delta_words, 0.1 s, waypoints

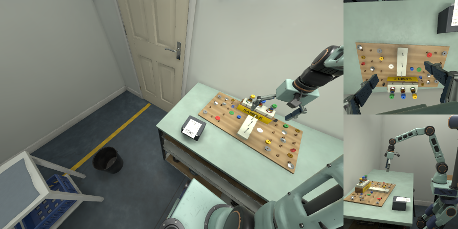R 475 438 353, 5 99 11, -91 0 41, 138. Base. Camera 672, 0 78 62, 100 0 0

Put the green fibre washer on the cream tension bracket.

R left 2 down 16 away 19 tipaway 1 ccw 1 tipright 1
